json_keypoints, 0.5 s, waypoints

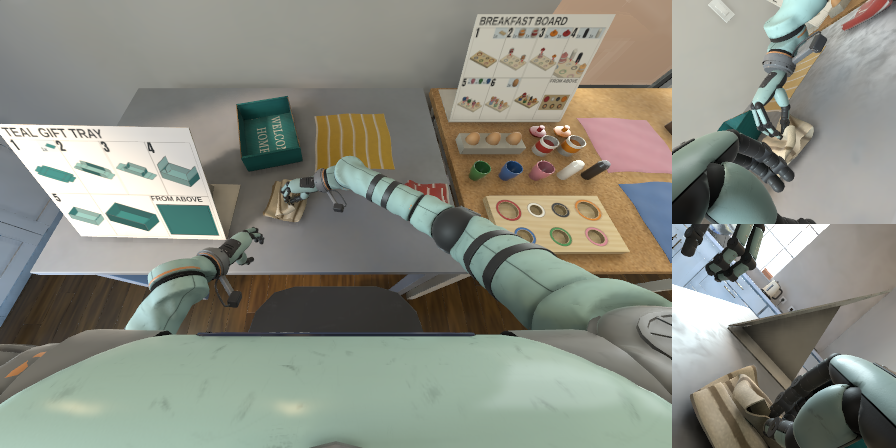R 448 136 828, 0 47 -88, 0 88 47, 0, tips 14 35 102, 17 48 105, 3 45 104. L 277 205 868, 17 -6 -98, -92 34 -18, 36, tips 13 -15 104, 18 -64 105, 3 -64 105. Base. Head 0 60. Camera 94 1 1403, 43 0 -90, 0 -100 0
{"right": {"points": [447.4, 80.2, 933.8, 447.5, 127.6, 823.1, 447.5, 145.3, 832.5], "thumb": [13.7, 35.4, 102.3], "index": [17.1, 47.9, 105.4], "middle": [3.0, 45.3, 104.3]}, "left": {"points": [257.1, 212.2, 985.8, 251.3, 214.1, 862.8, 302.7, 195.1, 872.7], "thumb": [12.8, -15.3, 104.4], "index": [17.9, -63.6, 105.0], "middle": [3.4, -63.7, 105.1]}, "base": [0.0, 0.0, 0.000], "head": [0.000, 1.052]}

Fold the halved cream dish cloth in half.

{"right": {"points": [446.8, 62.8, 950.6, 447.4, 110.5, 840.0, 447.7, 128.1, 849.4], "thumb": [16.6, 60.9, 88.0], "index": [16.3, 26.0, 94.3], "middle": [3.9, 36.0, 99.4]}, "left": {"points": [257.3, 212.1, 985.8, 251.4, 214.0, 862.7, 303.1, 194.9, 872.7], "thumb": [12.9, -15.3, 104.4], "middle": [3.5, -63.8, 105.0]}, "base": [0.2, 0.2, 0.000]}
